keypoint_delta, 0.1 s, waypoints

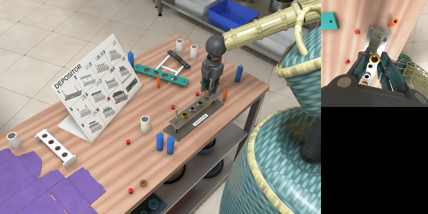R 233 974 1055, 0 100 1, 71 1 -70, 26. Base. Camera 1106, 1 72 69, 100 -2 0

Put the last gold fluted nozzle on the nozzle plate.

R493514491529500494492499530
